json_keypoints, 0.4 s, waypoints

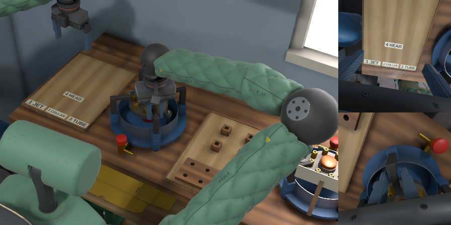R 524 -21 132, 1 -1 -100, -67 74 -1, 24. L 606 329 222, 0 0 -100, -5 -100 0, 110. Camera -453 -546 1188, 65 32 -69, 47 -88 4
{"right": {"points": [523.5, -20.5, 251.7, 539.1, -37.5, 131.8, 509.3, -4.7, 131.5]}, "left": {"points": [605.6, 329.8, 341.7, 602.6, 264.4, 221.9, 609.2, 394.2, 221.5]}}

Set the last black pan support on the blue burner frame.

{"right": {"points": [524.1, -20.1, 281.7, 539.2, -37.4, 161.8, 509.2, -4.8, 161.5]}, "left": {"points": [605.5, 329.4, 342.2, 602.5, 264.0, 222.4, 609.1, 393.9, 222.0]}}
